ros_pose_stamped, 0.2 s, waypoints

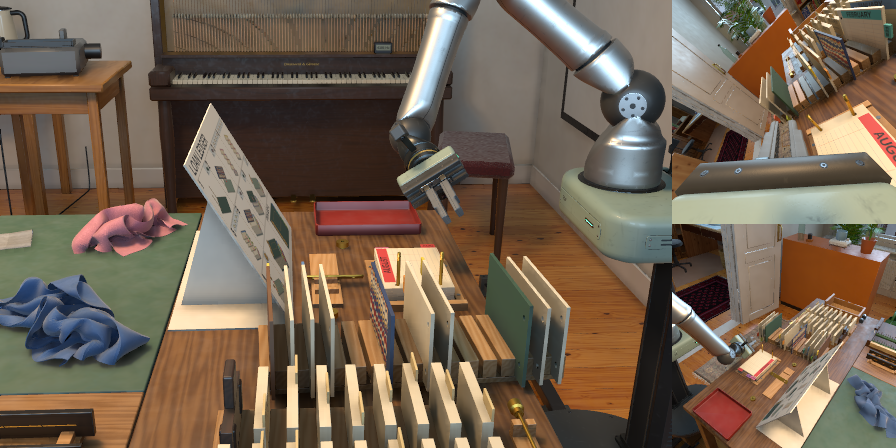R 430 241 141, -18 92 -34, 83 -4 -55, 13. Base. Camera 689 1434 575, -5 -93 -35, -100 6 1
pose: {position: {x: 0.4301, y: 0.2406, z: 0.1413}, orientation: {x: -0.690, y: -0.442, z: -0.210, w: 0.534}}
gripper: {position: 0.0131}
base: {forward: 0.0000, left: 0.0000, turn_left: 0.000}

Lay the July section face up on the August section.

pose: {position: {x: 0.4070, y: 0.2714, z: 0.1434}, orientation: {x: -0.666, y: -0.484, z: -0.257, w: 0.506}}
base: {forward: 0.0000, left: 0.0002, turn_left: 0.000}
